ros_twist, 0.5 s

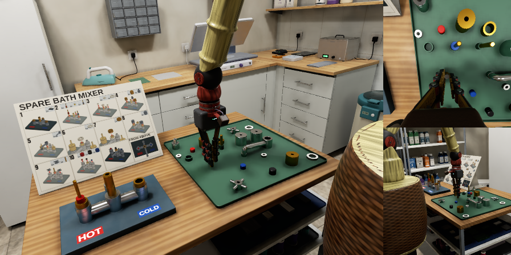R 555 126 41, 0 0 -100, -9 -100 0, 11. Base. Camera -20 533 486, 78 -46 -42, -54 -84 -7

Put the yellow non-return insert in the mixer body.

twist: {linear: {x: 0.011, y: 0.072, z: 0.059}, angular: {x: -0.01, y: 0.01, z: 0.00}}
gripper: {position: 0.000}
cmd_vel: {linear: {x: 0.000, y: 0.000}, angular: {z: 0.000}}
